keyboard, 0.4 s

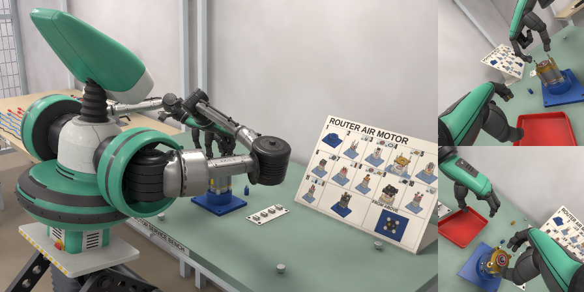R 1 560 1437, -1 100 -1, 75 1 66, 39, tips 15 20 124, 24 74 125, 6 74 125, -10 41 66, -21 39 60. L -23 601 1601, 32 94 -12, -86 34 38, 66, tips 15 -6 125, 24 -87 125, 6 -87 125, -9 -40 66, -22 -39 59. Base. Camera 722, 0 34 94, 100 -1 0

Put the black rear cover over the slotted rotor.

R> r8
